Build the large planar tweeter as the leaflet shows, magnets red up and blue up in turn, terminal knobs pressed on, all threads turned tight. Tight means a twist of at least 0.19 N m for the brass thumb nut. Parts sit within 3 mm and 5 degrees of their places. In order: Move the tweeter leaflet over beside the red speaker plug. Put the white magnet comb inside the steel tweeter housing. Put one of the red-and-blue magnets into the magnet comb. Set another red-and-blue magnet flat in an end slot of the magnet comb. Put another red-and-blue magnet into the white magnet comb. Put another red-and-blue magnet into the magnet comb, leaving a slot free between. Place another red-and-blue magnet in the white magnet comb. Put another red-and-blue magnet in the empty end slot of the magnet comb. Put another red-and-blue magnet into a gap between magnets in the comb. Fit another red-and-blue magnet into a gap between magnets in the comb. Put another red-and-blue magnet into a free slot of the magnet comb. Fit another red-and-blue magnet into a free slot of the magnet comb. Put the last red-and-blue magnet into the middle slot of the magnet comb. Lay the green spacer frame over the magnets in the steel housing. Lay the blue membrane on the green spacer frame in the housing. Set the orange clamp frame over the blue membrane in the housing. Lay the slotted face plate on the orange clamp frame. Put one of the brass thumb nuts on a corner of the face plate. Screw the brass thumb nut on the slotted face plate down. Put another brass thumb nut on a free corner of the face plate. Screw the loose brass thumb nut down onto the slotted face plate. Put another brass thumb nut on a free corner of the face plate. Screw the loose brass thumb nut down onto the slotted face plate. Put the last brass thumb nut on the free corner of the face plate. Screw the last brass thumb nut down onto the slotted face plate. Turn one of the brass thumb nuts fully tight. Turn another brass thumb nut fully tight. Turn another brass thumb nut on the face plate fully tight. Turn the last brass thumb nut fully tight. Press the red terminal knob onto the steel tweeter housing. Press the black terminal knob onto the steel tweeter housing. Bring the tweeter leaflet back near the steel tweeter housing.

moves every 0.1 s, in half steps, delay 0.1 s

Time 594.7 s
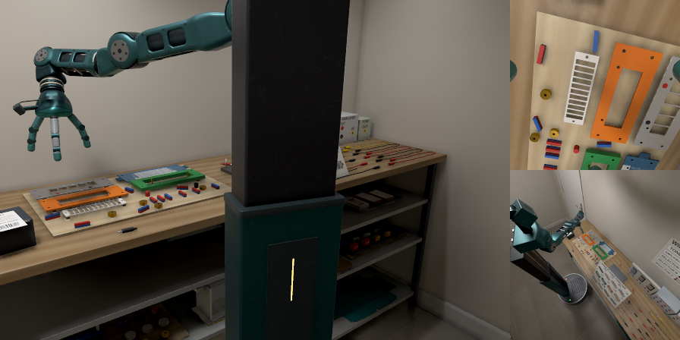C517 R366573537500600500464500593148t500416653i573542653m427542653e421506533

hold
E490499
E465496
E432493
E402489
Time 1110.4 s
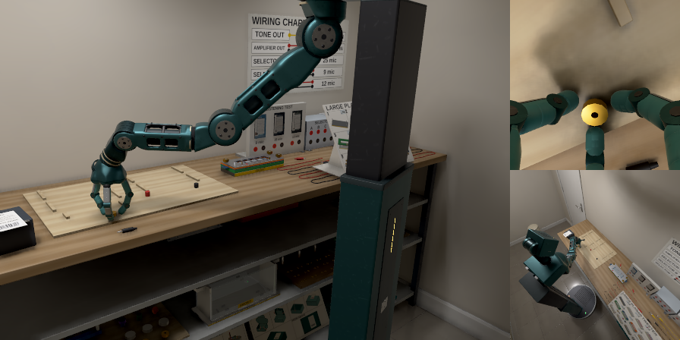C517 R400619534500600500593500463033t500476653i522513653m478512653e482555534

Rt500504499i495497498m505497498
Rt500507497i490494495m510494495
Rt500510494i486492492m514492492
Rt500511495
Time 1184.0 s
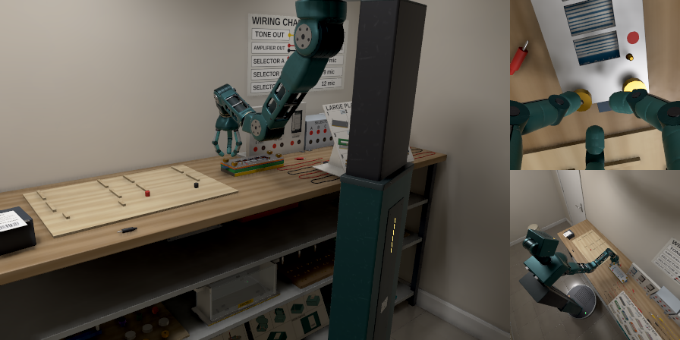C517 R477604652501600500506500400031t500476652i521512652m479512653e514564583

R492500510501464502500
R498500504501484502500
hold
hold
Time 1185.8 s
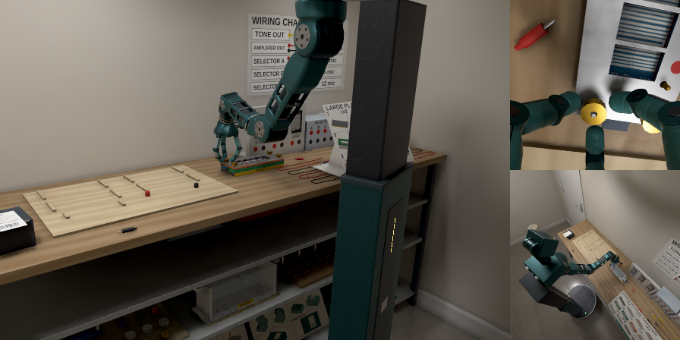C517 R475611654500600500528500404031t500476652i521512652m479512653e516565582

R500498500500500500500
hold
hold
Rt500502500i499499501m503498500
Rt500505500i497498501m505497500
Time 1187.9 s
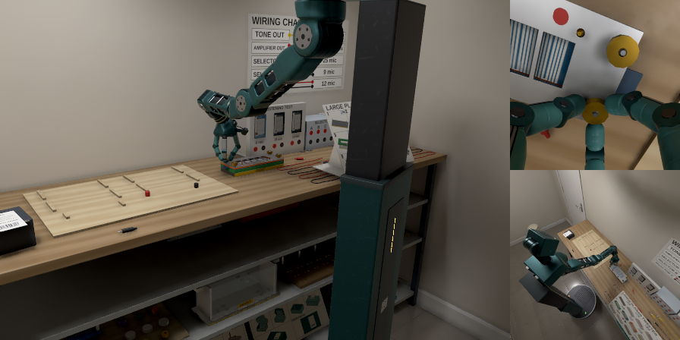C517 R475611654500600500419500441022t500481652i517510652m483510652e502551592

R502500499500396500500t500497500
R500500500500394500500i501500499
R500502500500394500500t500501501i500500501m501500501
R503502501501396502500t500503501i498499501m503498501
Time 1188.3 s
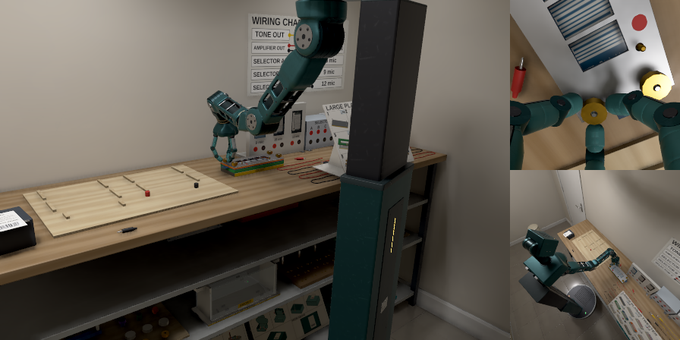C517 R475611654501600499486499401025t500478652i518510651m482510652e511562584

R502500499501406502500t500504500
R502498499501474502500t500505498i494496497m507496497
R502500499500556500500t500517492i480488488m521488487
R500502500500596500500t500526485i470483477m532482475
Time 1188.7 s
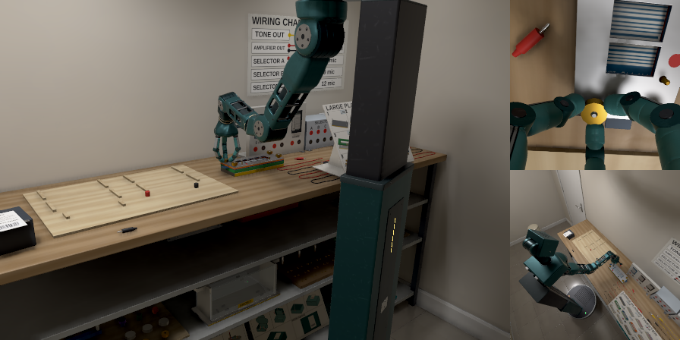C517 R476611654500600500504500400019t500482652i514508651m484509652e513564583

R498500501500604500500t500521489i476486484m527484481
R498498501500608500500t500521488i476486483m527484480
R497498502500608500500t500517491i481489488m522487486
R501498504501604497500t500508497i492496496m508495496
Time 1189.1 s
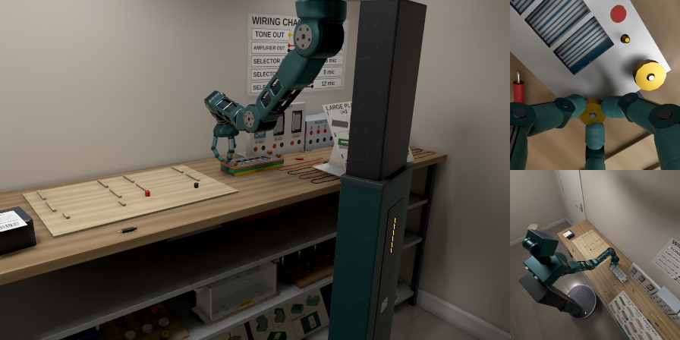C517 R475611654499600500432499426017t500481652i513508651m486508651e504555589

R502498503499596498500t500501500i501500500m498501501
R504498499499538498500t500500499m498501501
R501500497500460500500t500499499i499500499m498501500
R499500498500412500500t500497500i500500499m498501500
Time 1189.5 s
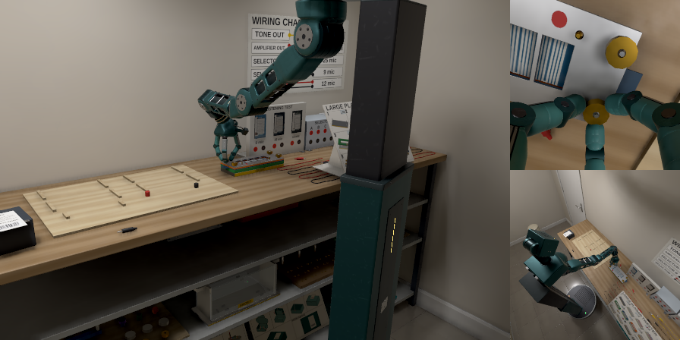C517 R475611654500600500416500445022t500480651i517510652m483510652e502550593

R499500498500398500500t500497500i501501499m497502499
R502500499500396500500
R503500501500394500500t500498501i503502501m499500500
R503500501500394500500t500503501i499500502m503498501
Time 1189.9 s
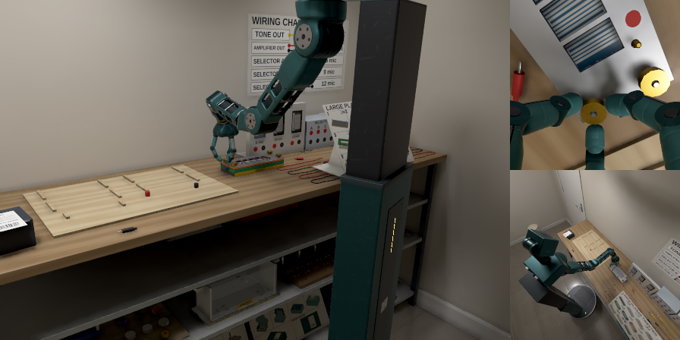C517 R475611654500600499479499402027t500477652i518510651m481511652e510561584

R501500502501396502500m503498501
R501500502501450502500t500505500i497498501m504498500
R500500500501534502500t500504499i495497498m505497498
R499502498500590500500t500511495i485492492m516491492
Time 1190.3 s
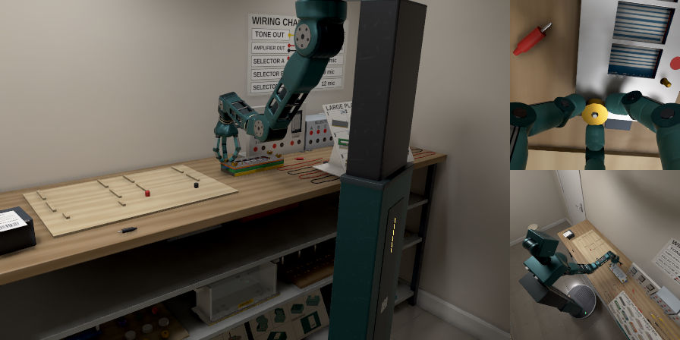C517 R475610654500600500510500401021t500481653i516509653m483510653e514564583

R500502500500606500500t500515492i481489488m520488488
R502500499499606498500i483490490m518490489
R499498498499606498500
R498498501502604499500t500506497i492495496m509495495
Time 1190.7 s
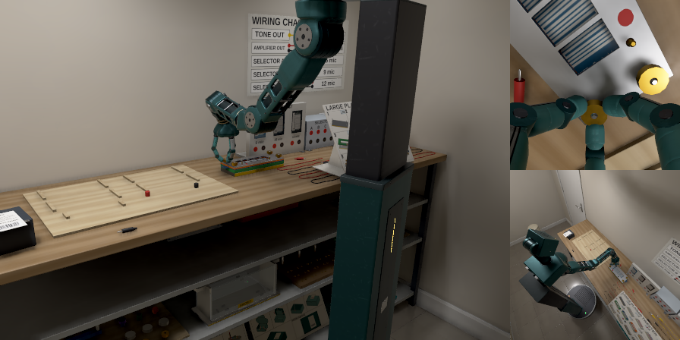C517 R475611654499600500437499423018t500482652i514508651m485509652e505555589

R501498502501600497500t500501500i501501500m500500501
R502498499499560498500t500499500i501501500m499500500
R500500500500482500500t500498500i501501500m499501500
R499500498498422501500t500498500i501501500m499501499
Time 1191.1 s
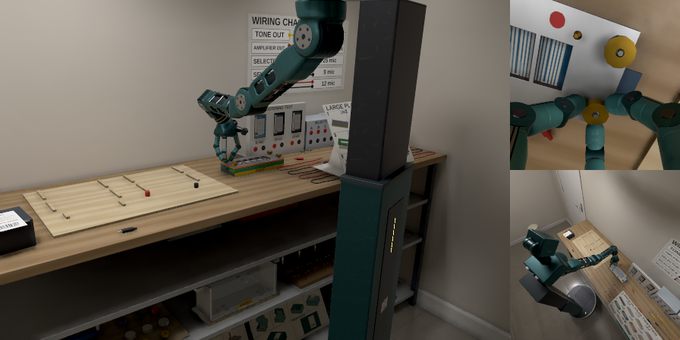C517 R475611654500600500414500450022t500480652i517510652m484509652e501548593

R501500497500400500500t500497500i502501500m497502500
R502500499500396500500m497502500
R500500500500394500500i502501500m497502500
R501500502501394502500t500504500i497498500m504498500
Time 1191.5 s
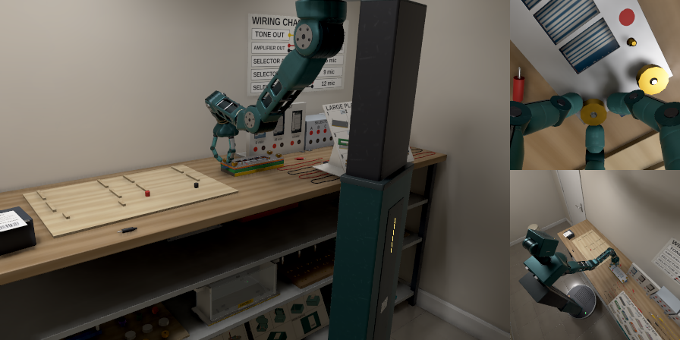C517 R475611654500600499473499404028t500477652i519511652m480511652e509561585

R503500501501394502500m504498500
R503500501501428502500
R500500500500510500500t500505498i493496497m507496497
R500500500500576500500t500517491i479488486m522487486
